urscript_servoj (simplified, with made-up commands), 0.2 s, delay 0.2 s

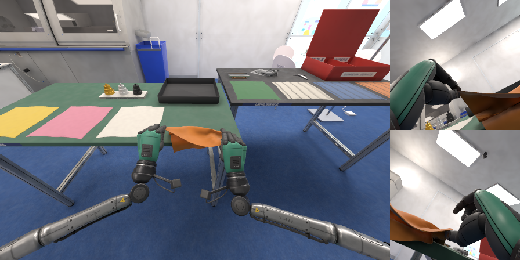R joints 44 48 -76 114 -82 -72 115, 542 -101 52, 98 9 -17, 17 0 99, 23, tips 15 20 125, 15 74 126, 7 43 75, -10 40 66, -21 39 60. L joints 36 49 -61 117 -80 -59 115, 563 117 77, 97 -13 -20, -20 1 -98, 0, tips 11 -43 125, 17 -49 125, 6 -45 62, -10 -43 56, -22 -42 51. Torso joints 166. Base. Head 0 28. Camera 191 0 394, 75 0 -66, 0 -100 0
right: servoj([0.7687, 0.8318, -1.3251, 1.9979, -1.4359, -1.2528, 2.0124])
right: rq_move(193)
right: set_thumb([0.015, 0.020, 0.125])
right: set_index([0.015, 0.074, 0.126])
right: set_middle([0.007, 0.043, 0.075])
right: set_ring([-0.010, 0.040, 0.066])
right: set_little([-0.021, 0.039, 0.060])
left: servoj([0.6347, 0.8621, -1.0648, 2.0486, -1.4046, -1.0379, 2.0048])
left: rq_move(255)
left: set_thumb([0.011, -0.043, 0.125])
left: set_index([0.017, -0.049, 0.125])
left: set_middle([0.006, -0.045, 0.062])
left: set_ring([-0.010, -0.043, 0.056])
left: set_little([-0.022, -0.042, 0.051])
set_torso([0.166])
set_base([0.000, 0.000, 0.0000])
set_head([-0.0008, 0.4902])

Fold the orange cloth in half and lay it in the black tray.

right: servoj([0.7280, 0.8785, -1.3310, 2.1200, -1.3168, -1.2019, 1.9299])
right: rq_move(171)
right: set_thumb([0.015, 0.015, 0.125])
right: set_index([0.015, 0.079, 0.126])
right: set_ring([-0.010, 0.041, 0.065])
right: set_little([-0.021, 0.039, 0.059])
left: servoj([0.7114, 0.8957, -0.9983, 2.0988, -1.1230, -0.8794, 1.8940])
left: set_thumb([0.018, -0.073, 0.110])
left: set_index([0.023, -0.021, 0.109])
left: set_middle([0.006, -0.045, 0.063])
left: set_little([-0.021, -0.042, 0.051])
